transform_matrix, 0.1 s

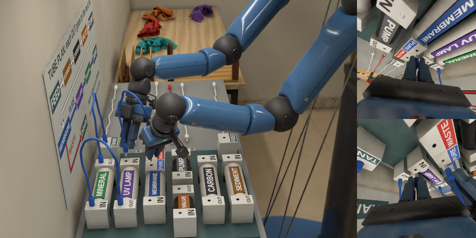R 704 102 126, 31 39 -87, -77 64 1, 13. L 639 165 126, 18 -48 -86, 94 35 0, 13. Base. Camera 770 1288 848, -16 -86 -48, -98 20 -3
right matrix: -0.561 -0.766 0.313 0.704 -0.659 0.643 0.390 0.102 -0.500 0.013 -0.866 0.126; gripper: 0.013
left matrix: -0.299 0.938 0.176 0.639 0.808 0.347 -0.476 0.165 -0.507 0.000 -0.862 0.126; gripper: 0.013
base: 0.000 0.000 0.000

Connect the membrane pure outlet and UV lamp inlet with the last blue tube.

right matrix: -0.560 -0.766 0.315 0.705 -0.658 0.643 0.393 0.103 -0.503 0.013 -0.864 0.124; gripper: 0.000
left matrix: -0.299 0.938 0.176 0.639 0.809 0.346 -0.475 0.164 -0.506 0.001 -0.862 0.125; gripper: 0.000
